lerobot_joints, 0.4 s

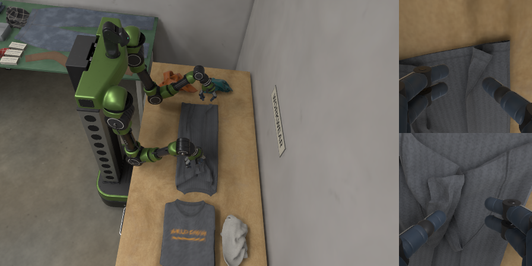R joints 10 3 132 17 -95 161, 481 -256 897, 5 0 -100, -96 -29 -5, 44, tips 0 -31 145, 12 30 146, -12 29 146. L joints 9 12 120 15 -91 163, 553 262 896, 6 0 -100, 97 -24 6, 38, tips 0 28 145, 12 -27 146, -12 -27 147. Torso joints 533. Base. Camera 373 -1094 2432, 7 57 -82, 99 2 10
{"right_j1.pos": 9.9, "right_j2.pos": 2.6, "right_j3.pos": 132.4, "right_j4.pos": 17.1, "right_j5.pos": -94.7, "right_j6.pos": 160.8, "right_grip.pos": 35, "right_thumb_x.pos": 0.0, "right_thumb_y.pos": -31.2, "right_thumb_z.pos": 145.0, "right_index_x.pos": 11.5, "right_index_y.pos": 29.9, "right_index_z.pos": 146.2, "right_middle_x.pos": -11.5, "right_middle_y.pos": 29.4, "right_middle_z.pos": 146.3, "left_j1.pos": 8.6, "left_j2.pos": 11.7, "left_j3.pos": 120.1, "left_j4.pos": 14.7, "left_j5.pos": -90.5, "left_j6.pos": 162.9, "left_grip.pos": 30, "left_thumb_x.pos": 0.0, "left_thumb_y.pos": 28.0, "left_thumb_z.pos": 145.4, "left_index_x.pos": 11.5, "left_index_y.pos": -26.7, "left_index_z.pos": 146.3, "left_middle_x.pos": -11.5, "left_middle_y.pos": -27.3, "left_middle_z.pos": 146.5, "t1.pos": 533.2, "forward.pos": 0.0, "left.pos": 0.0, "turn_left.pos": 0.0}

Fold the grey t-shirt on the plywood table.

{"right_j1.pos": 9.9, "right_j2.pos": 3.9, "right_j3.pos": 132.1, "right_j4.pos": 17.3, "right_j5.pos": -96.8, "right_j6.pos": 161.4, "right_grip.pos": 35, "right_thumb_x.pos": 0.0, "right_thumb_y.pos": -31.6, "right_thumb_z.pos": 145.2, "right_index_x.pos": 11.5, "right_index_y.pos": 30.0, "right_index_z.pos": 146.7, "right_middle_x.pos": -11.5, "right_middle_y.pos": 30.1, "right_middle_z.pos": 146.4, "left_j1.pos": 8.4, "left_j2.pos": 12.8, "left_j3.pos": 120.2, "left_j4.pos": 14.4, "left_j5.pos": -92.9, "left_j6.pos": 163.4, "left_grip.pos": 30, "left_thumb_x.pos": 0.0, "left_thumb_y.pos": 28.2, "left_thumb_z.pos": 145.7, "left_index_x.pos": 11.5, "left_index_y.pos": -27.2, "left_index_z.pos": 146.2, "left_middle_x.pos": -11.5, "left_middle_y.pos": -27.7, "left_middle_z.pos": 146.8, "t1.pos": 533.2, "forward.pos": 0.1, "left.pos": 0.0, "turn_left.pos": 0.0}
